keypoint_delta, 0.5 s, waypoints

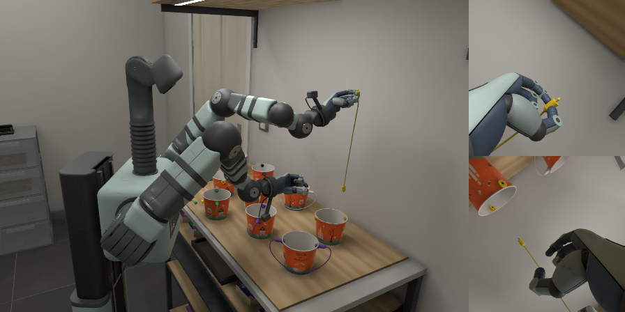R 244 436 995, 98 0 -20, 20 0 98, 14, tips 14 21 91, 14 57 91, 5 37 62, -9 34 56. L 367 143 1002, 92 -30 -25, -19 20 -96, 1, tips 16 -28 90, 17 -47 91, 6 -38 53, -8 -36 47. Base. Camera 677, 1 32 95, 100 -2 0

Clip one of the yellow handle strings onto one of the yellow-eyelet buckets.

R500500499500500501500500501t500500499i500500500m500500500r500500500 L495493469498492500496494491t502490496i501510494m500500500r500500500 B500500500
